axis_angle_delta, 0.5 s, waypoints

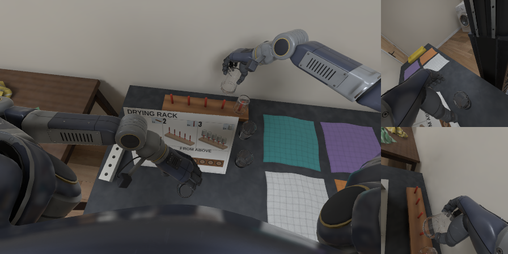R 578 -108 284, -1 7 -100, 69 72 4, 50, tips 14 12 125, 21 76 126, 5 78 126, -13 71 122, -28 72 110. L 177 50 232, -11 -2 -99, 28 96 -5, 89, tips 15 5 124, 21 -98 125, 4 -99 125, -12 -99 121, -28 -99 105. Base. Head 6 64. Camera 96 6 800, 43 4 -90, 10 -99 0

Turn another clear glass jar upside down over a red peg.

right position: 0.7 0.2 -6.0; rotation: -0.91 -0.12 0.39 4.9; gripper: 3.5; thumb: 0.2 2.3 -0.4; index: 0.0 -1.3 -0.2; middle: 0.1 -0.8 -0.2; ring: 0.0 -0.1 0.0; little: 0.0 0.0 0.0
left position: -1.7 -1.4 -6.0; rotation: 0.03 -0.60 -0.80 10.7; gripper: 8.9; thumb: 0.0 0.1 0.0; index: 0.0 0.0 0.0; middle: 0.0 0.0 0.0; ring: 0.0 0.0 0.0; little: 0.0 0.0 0.0
base: 0.0 0.0 0.0
head: 0.0 -0.1
